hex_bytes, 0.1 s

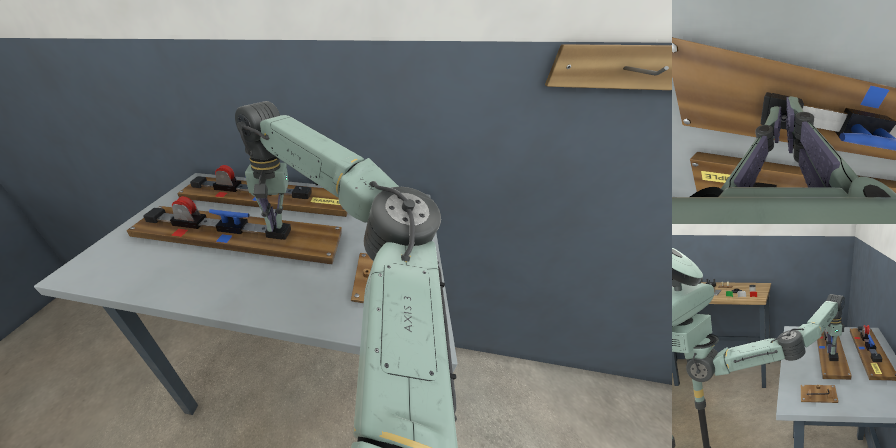R -155 399 572, 0 100 0, -100 0 0, 7. Base. Camera 467, 0 58 81, 100 0 0

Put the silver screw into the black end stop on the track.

80281480080C7FEAC7FF5800800800
